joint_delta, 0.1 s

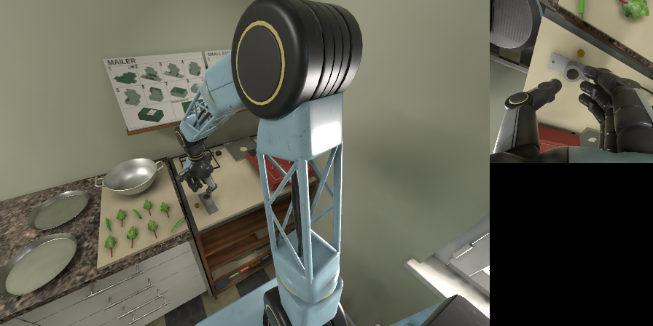R joints 2 13 13 118 -8 47 -10, 599 74 135, 6 -4 -100, 91 42 4, 34, tips 0 -30 176, 30 27 178, 0 27 178, -30 27 178. Torso joints 471. Camera 16 165 724, 70 -35 -63, -45 -89 0

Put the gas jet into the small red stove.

R465535508511477450537496t500503500i500498500m500498500r500500500
